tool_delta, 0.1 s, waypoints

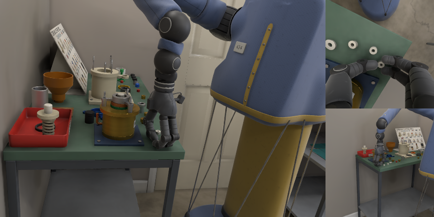R 32 398 803, 1 100 1, 56 0 -83, 7, tips 0 -16 158, 15 13 159, -15 14 159. Camera 400, 4 33 94, 99 -13 0

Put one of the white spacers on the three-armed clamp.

R500500495500500500497t500501500i500499499m500499500
